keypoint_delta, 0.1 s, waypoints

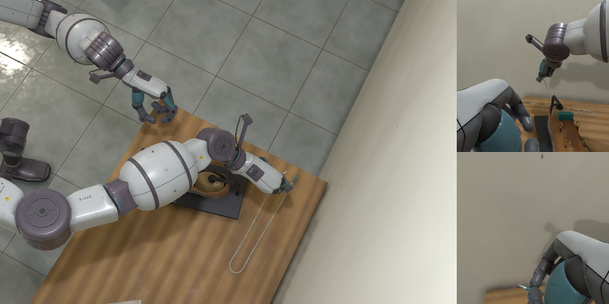R 219 1460 460, 46 87 18, 61 -16 -78, 0, tips 24 46 133, 28 66 136, 9 56 79. L -124 1465 624, 20 76 -62, -96 28 4, 3, tips 24 -41 133, 27 -75 135, 8 -55 93. Base. Camera 1613, 5 94 34, 100 -5 0

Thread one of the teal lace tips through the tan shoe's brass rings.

R486449475492504496500501492t502509496i502491495m500499501 L499501500498500500506498500t500500500i500500500m500500501 B500500500
